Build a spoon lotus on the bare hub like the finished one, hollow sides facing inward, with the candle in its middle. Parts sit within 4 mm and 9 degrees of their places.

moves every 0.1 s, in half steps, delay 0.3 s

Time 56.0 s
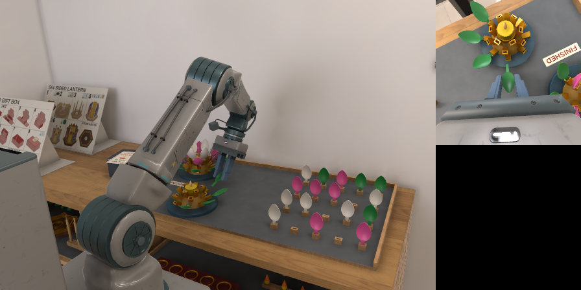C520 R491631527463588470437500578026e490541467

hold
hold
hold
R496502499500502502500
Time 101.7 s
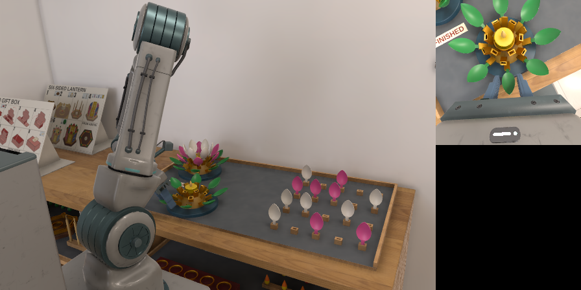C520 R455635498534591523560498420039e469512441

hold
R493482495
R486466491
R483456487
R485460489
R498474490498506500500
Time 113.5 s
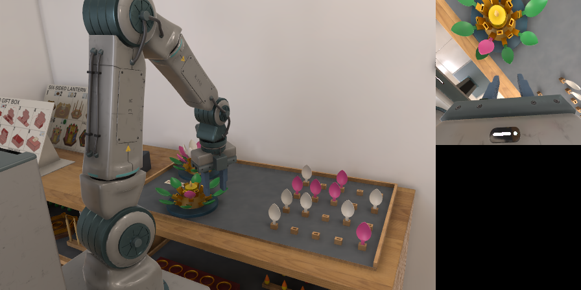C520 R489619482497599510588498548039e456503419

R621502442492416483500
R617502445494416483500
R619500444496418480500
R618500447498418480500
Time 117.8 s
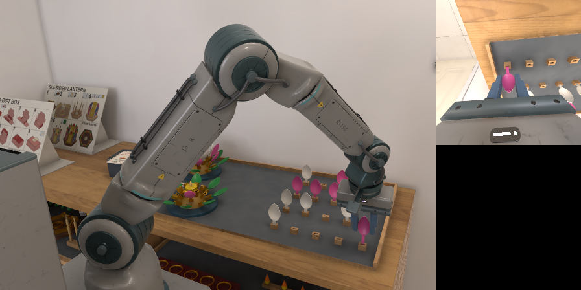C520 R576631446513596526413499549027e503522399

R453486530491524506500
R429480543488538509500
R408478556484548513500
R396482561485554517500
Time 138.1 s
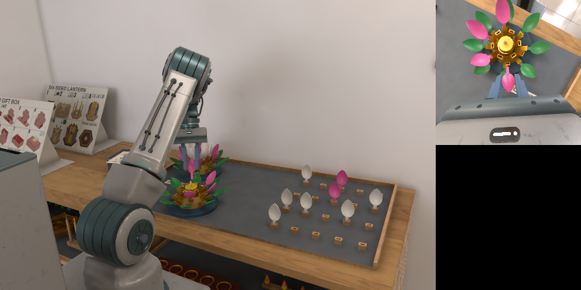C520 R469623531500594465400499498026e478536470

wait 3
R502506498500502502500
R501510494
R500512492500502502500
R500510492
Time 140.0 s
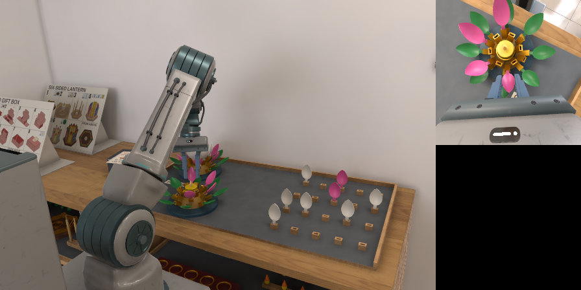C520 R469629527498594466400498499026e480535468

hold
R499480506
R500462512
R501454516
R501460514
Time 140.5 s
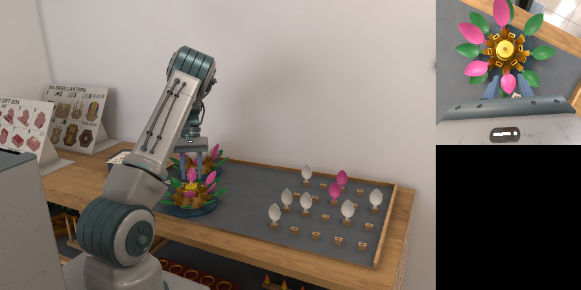C520 R469629526498594465400498500039e480535468

R506474507502502500500
R516490499
R544494487508506500500
R573494479514510499500
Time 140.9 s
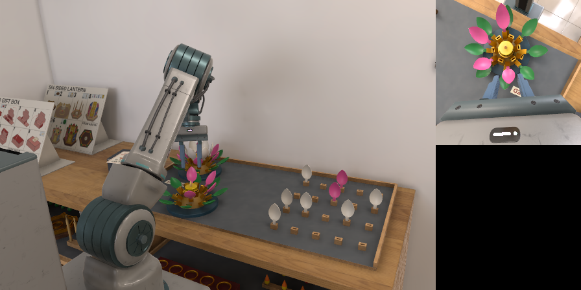C520 R470620530498594465400498500039e479534468

R601490467520514498500
R617492463522518499500
R627492461524520497500e542470426
R630494458523518495500
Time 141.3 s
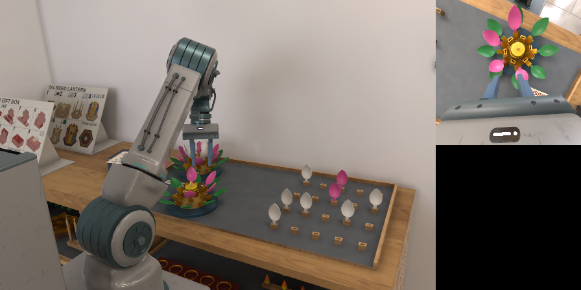C520 R481618526497596472400498505039e482530462

R630496458523518495500
R631498460523518495500
R631502460523518493500
R630504458523520493500
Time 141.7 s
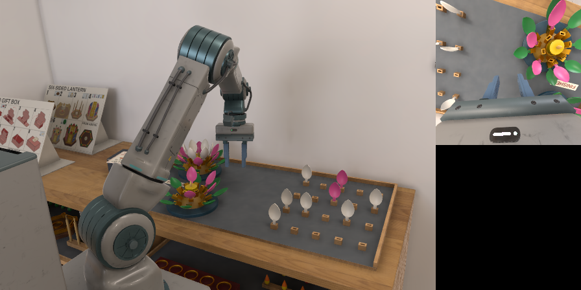C520 R508617518496599490402498518039e490524447

R630504458525520491500
R633506460524518489500e539512453
R631510460522518489500
R627514461520518490500
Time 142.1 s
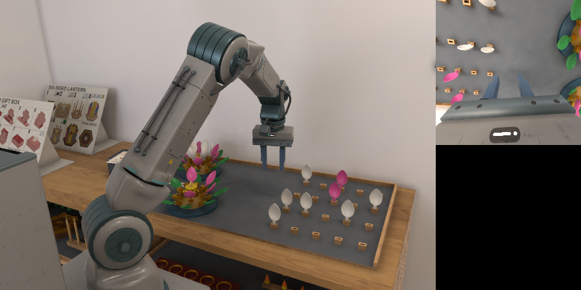C520 R535618510500600508405498532039e496522435

R613520466518516490500
R592528473514514491500
R558534486511510494500
R530534496
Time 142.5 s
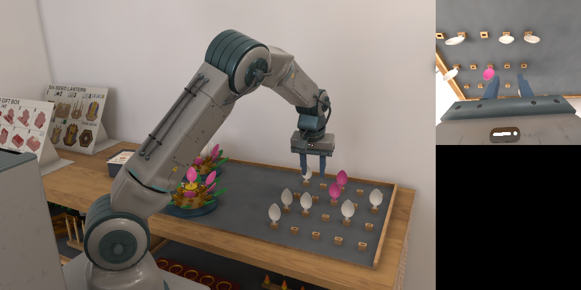C520 R559620502509597521410499543039e505526426

R512524500
R505514503
hold
hold
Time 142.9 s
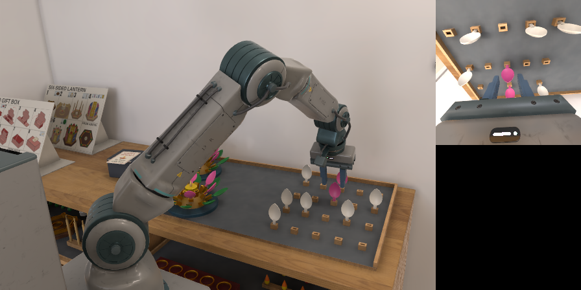C520 R574627498515595528413499549039e511531424

hold
R500504502498500500500
R501508504496500503500
R501516506496500503500
R504522507496500503500
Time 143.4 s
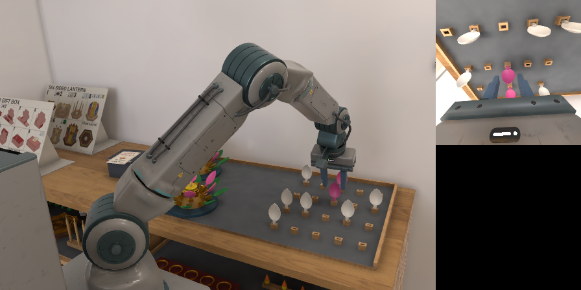C520 R574628499515595528413499549039e512532424

R504524509496500501500
R504524507496500501496
R503518505
R503510504
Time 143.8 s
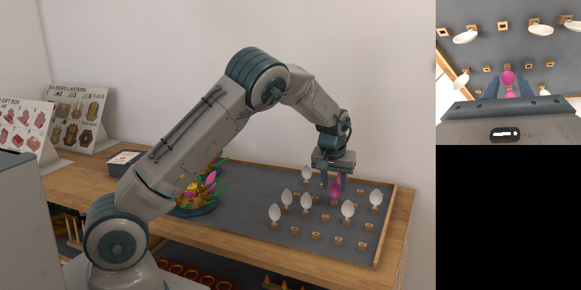C520 R574631500513596526413499549039e514534427

R500506502
hold
hold
R500498500500500500496
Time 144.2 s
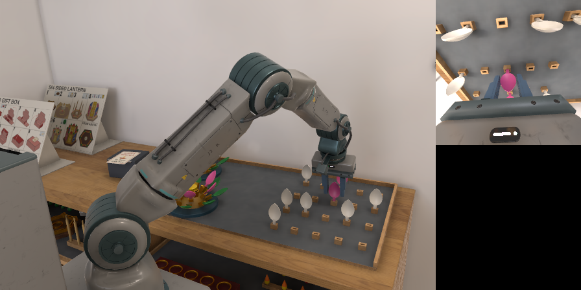C520 R575635501513596524413499549035e515537429

hold
R500500500500500500496
hold
hold
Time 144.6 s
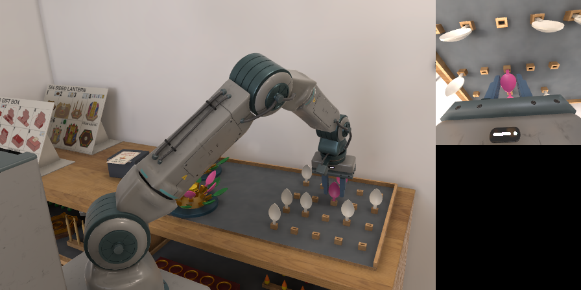C520 R575635501513596524413499549032e515537429

R500500500500500500496
hold
R500500500500500500496
hold
R500496500500500500496
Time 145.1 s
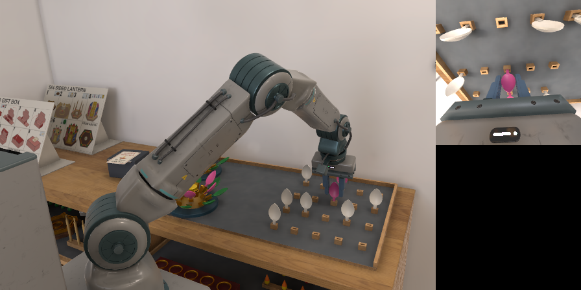C520 R575635501513596524413499549029e515537429

R500480500
R500460498
R498436498500500500496
R498424500
R492444502500498500500e489484488
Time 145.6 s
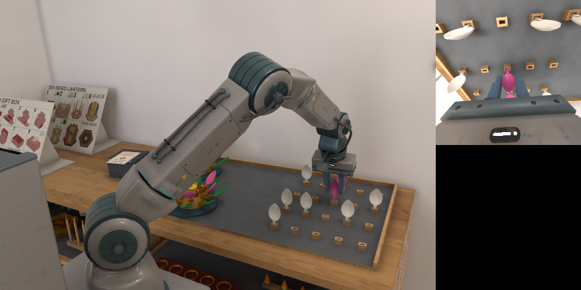C520 R575633501513596524413499549027e515536429

R484476503498494502500e496492491
R458496507495484503500
R427498513491474504500
R399496515487466505500
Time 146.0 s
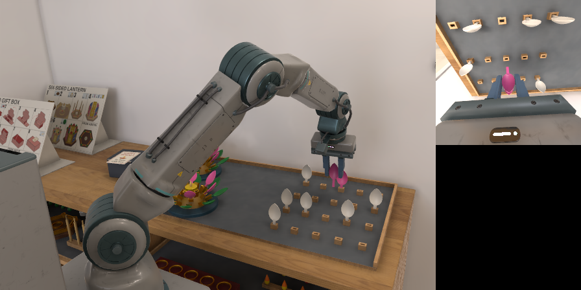C520 R574620501513596524412499548026e511532427

R383496516485460505500
R375496518483456506500
R373496520480454504500
R373496518480454502500
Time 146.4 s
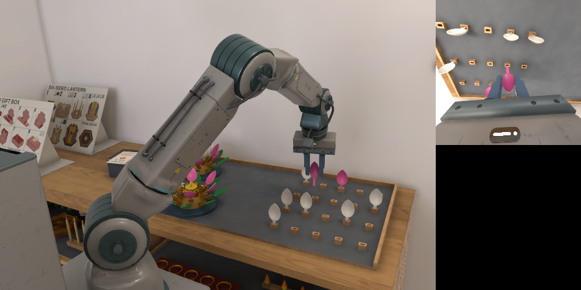C520 R558620504505598519404500529026e507528427

R375496518482454500500e465482520
R375494518482456500500
R377494518481456498500
R377496518483456495500
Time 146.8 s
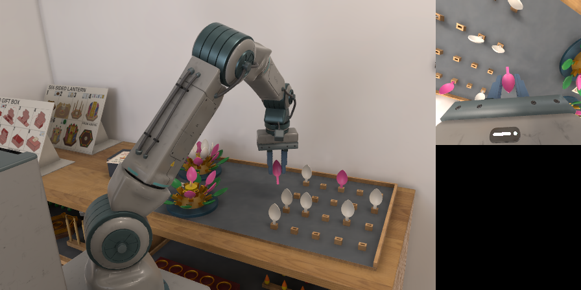C520 R531619508499600506400499496026e499522431

R377494520485454495500
R379494519484456493500
R379494519484456493500
R379494519484456491500e464504544
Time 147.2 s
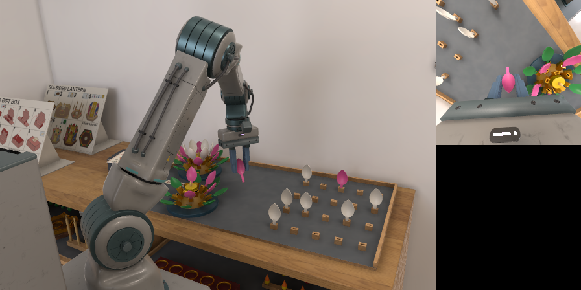C520 R508618511501600495405499468026e490519437

R382494521485456489500e465508546
R382496523487456488500
R384500522487456488500
R402516519492462489500
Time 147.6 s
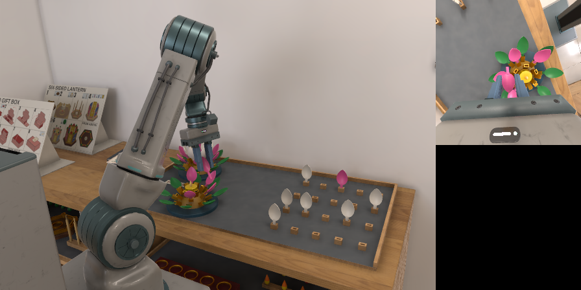C520 R479616516512598484424499436026e482519445

R423532514494470491500
R453536508497480495500
R478530503497490496500
R496518499
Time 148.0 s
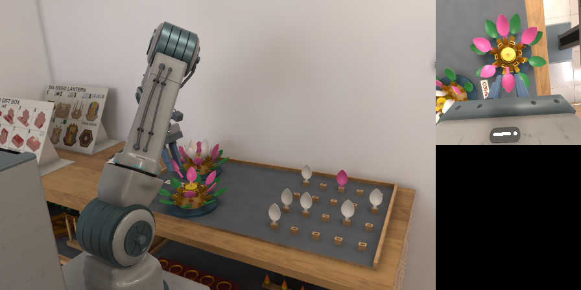C520 R456618520526595482446499416026e473522456

R504510497
hold
R504502499
hold
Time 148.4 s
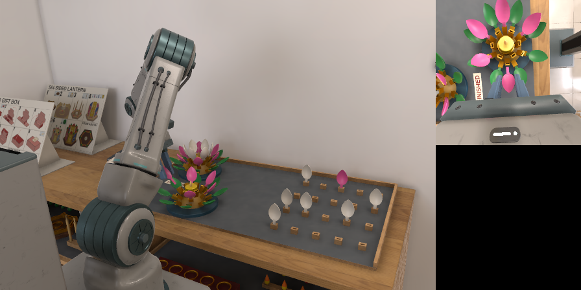C520 R452623520529594482452498412026e470525462

hold
hold
R504506497500502500500
R507512496500506500500
R509512496
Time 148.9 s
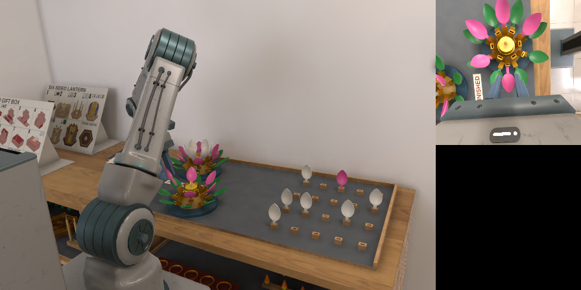C520 R453624520529594482452498413026e470525462

R509510496
R509512494
R511514494
R511512494
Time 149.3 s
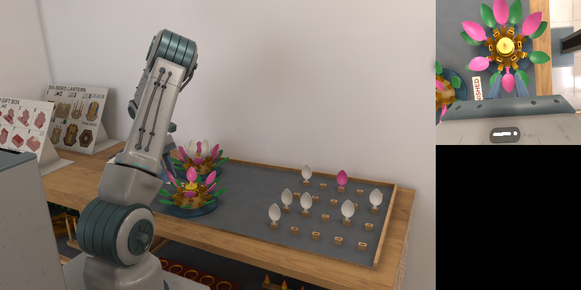C520 R454626520528594481449498414026e471525462

R507508496
R504504497
hold
hold
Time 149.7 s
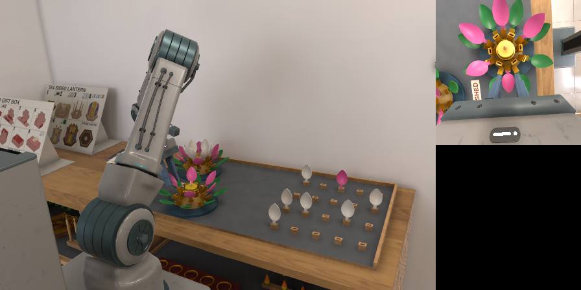C520 R456629518528594481449498414026e472526462

R502502498500500500513
hold
hold
hold
hold
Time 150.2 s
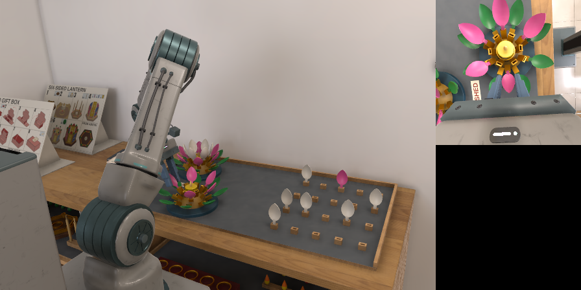C520 R456629518528594481449498414039e472526462

hold
R495482503
R489464508e496494493
R486454509e496492491
R489458508
R499474504500502500500
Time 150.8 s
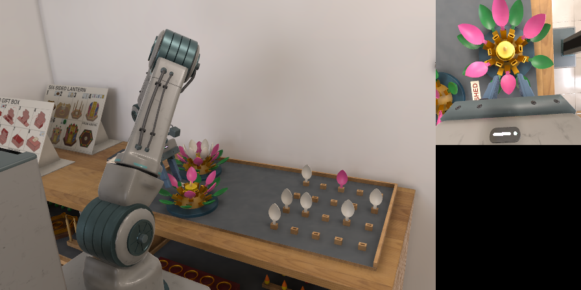C520 R456628518528594481449498414039e472525462

R513490501502506502500
R542496497503516505500
R573494495506526509500
R599492496509534512500
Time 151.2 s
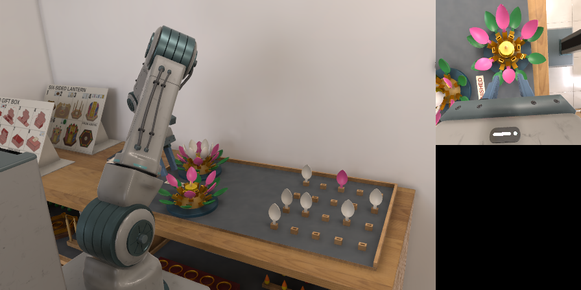C520 R454620520528594482449498414039e471524460

R616492496511540514500
R624492497515544513500
R628494498515544511500e555502458
R628496498517544511500e556508464
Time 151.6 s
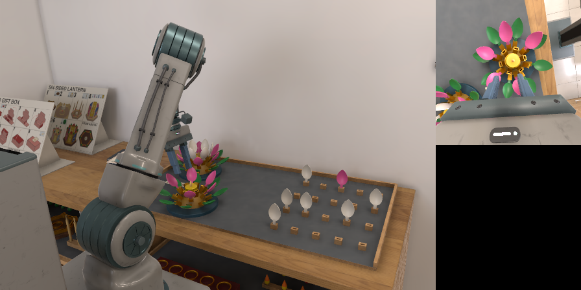C520 R465619519521596481438499422039e477522454

R629498500516544509500e552512467
R629498500518544507500
R629500500518544507500
R631502499519544504500
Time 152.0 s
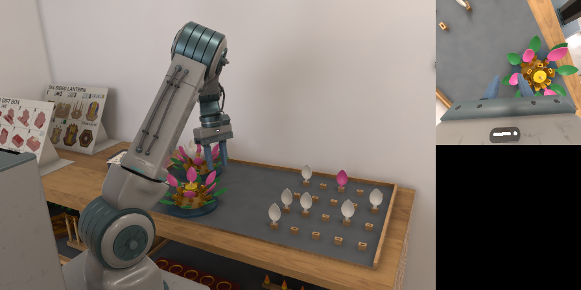C520 R491617519507599487416498445039e488522446

R631502499519542504500
R631502499519542502500
R633506499520544500500
R633506499520544498500
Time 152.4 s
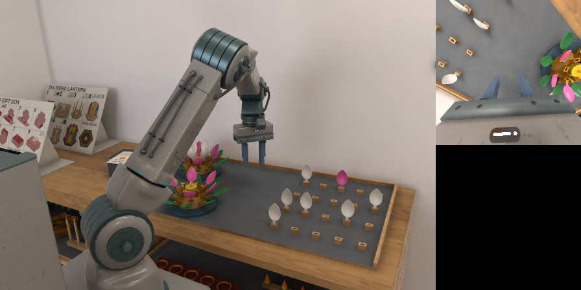C520 R522617519499600500402499479039e498526440

R633506501520544496500e545540491
R633510501519544494500
R629512500519542494500
R615518501515538495500
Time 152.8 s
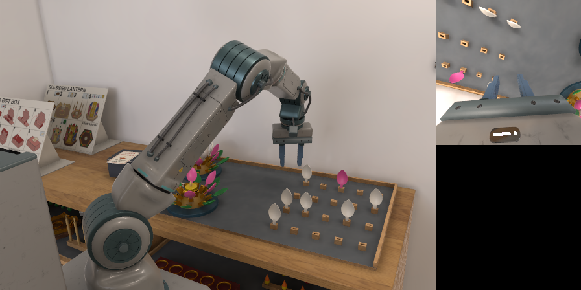C520 R550618519500599515401499511039e507533437

R594526501513530493500
R560534504509518494500
R529532504505510497500
R511524506
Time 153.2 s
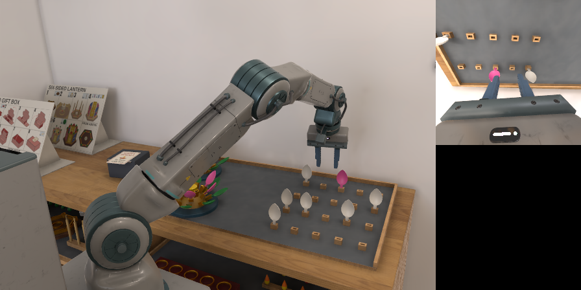C520 R577621518510596526409499540039e516543438

R503514505
hold
hold
hold
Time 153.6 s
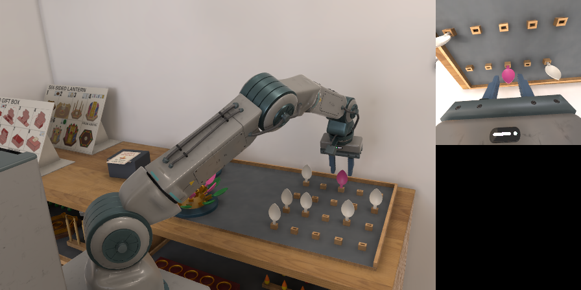C520 R585627519514595529413499549039e520549439

R500504502496500501500
R501508504494500501500
R503516505495500503500
R504520507495500503500
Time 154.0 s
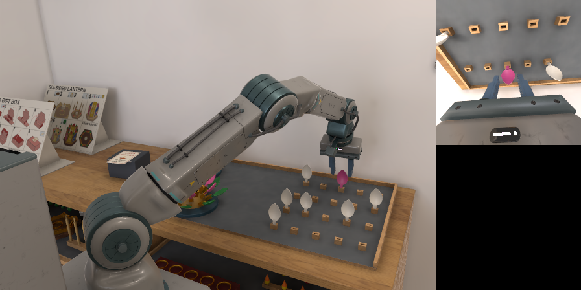C520 R586628519515595529413499549039e520549440

R504526507
R504524507496500501496
R503518505
R501512504
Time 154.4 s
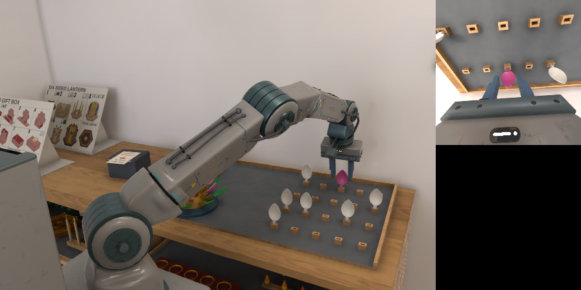C520 R586631520513596525413499549039e520553443

hold
hold
hold
R500500500500500500496
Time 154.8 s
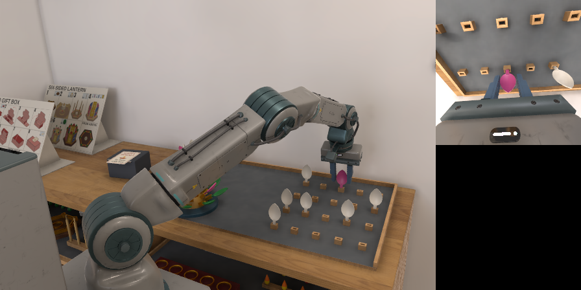C520 R587635522512597523413500549035e521557445

hold
R500500500500500500496
hold
hold
R500500500500500500496
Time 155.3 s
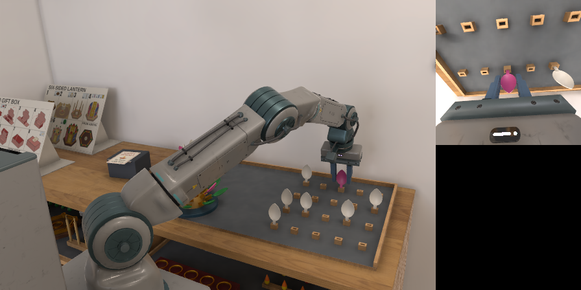C520 R587636522512597523413500549032e521557445

hold
R500500500500500500496
hold
R500490500500500500496
R500472500
R500446500
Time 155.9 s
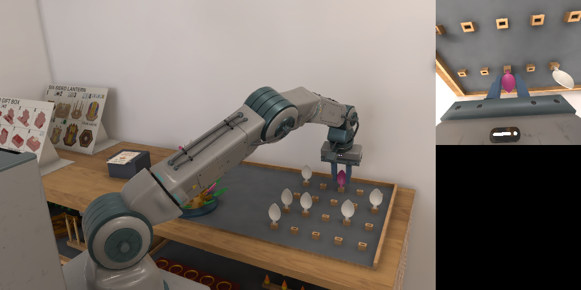C520 R587636522512597523413500549028e521557445

R500424500500500500496
R496430499500498500500
R487460499500494500500
R469484496496482503500
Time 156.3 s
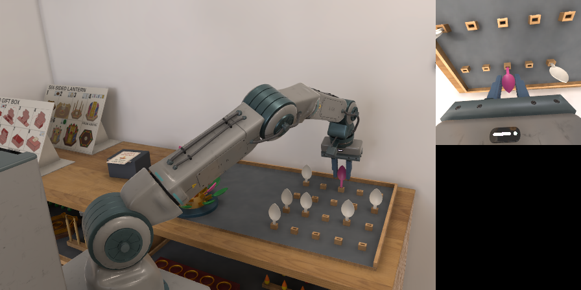C520 R587630522512597523413500549027e520555445

R439490490493466504500
R406486483489450504500e482450465
R379482478484438503500e474440463
R366482475482430502500
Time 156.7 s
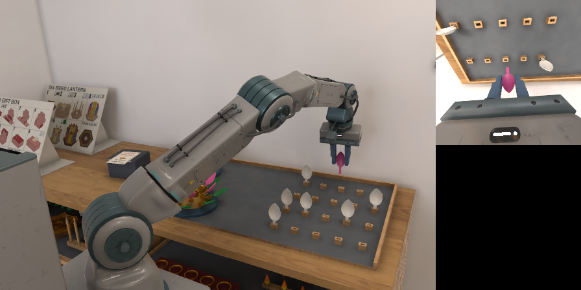C520 R585620521512597523411500546026e518550444

R362482474482426500500
R361484472481424498500
R364486473481424496500
R364486475482424493500
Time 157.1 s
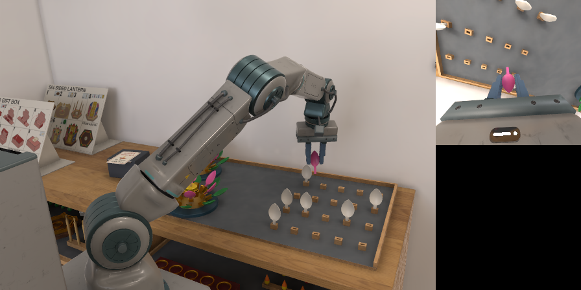C520 R564617518502598517400500509026e512537437

R366488475484424493500
R368490474484426491500e448458484
R368490474485426487500e444460487
R368492476489426486500
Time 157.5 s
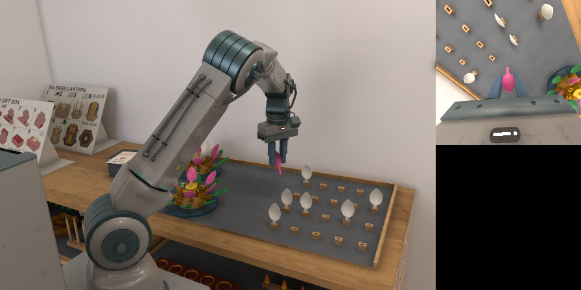C520 R531613512499600503414501449026e501525432

R369492478493424485500
R371496480495426485500
R370496482494426483500
R370502482498426482500
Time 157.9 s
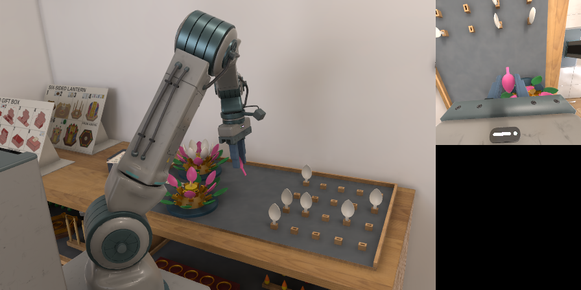C520 R507611507508600495448500415026e489516429

R370514484501426484500
R380532484503432487500
R398550491504442489500e482502522
R429554494503460493500e501510535
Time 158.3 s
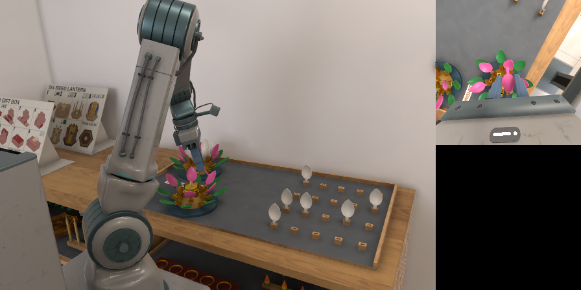C520 R476611502523597501507499400026e473508427

R461542500502476498500e507510531
R486524501502490500500e506508521
R498514500e506506511
R505506503500500500500
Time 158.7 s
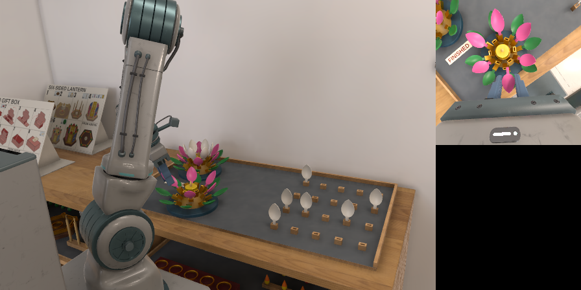C520 R455620500529595514548499412026e467508430

R505502503
hold
hold
R500502500
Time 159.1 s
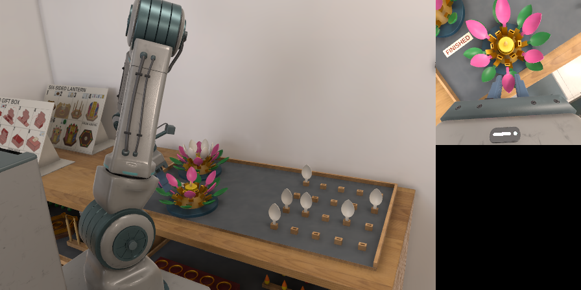C520 R453623500528594516552499414026e468509433

hold
R500500500
hold
hold
